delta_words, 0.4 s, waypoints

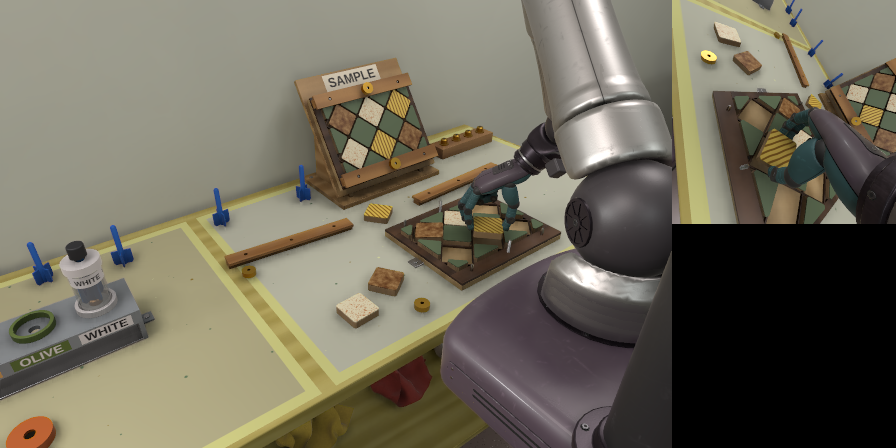R 282 552 856, -1 100 0, -98 -1 21, 51, tips 15 13 125, 23 79 125, 6 79 125, -10 42 56, -22 41 51. Base. Camera 610, -2 53 84, 100 4 0

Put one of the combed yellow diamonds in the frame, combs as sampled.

R right 3 down 8 away 1 tipaway 0 close 15t500512499i499494499m500494498r500500501l500500500 B500500500
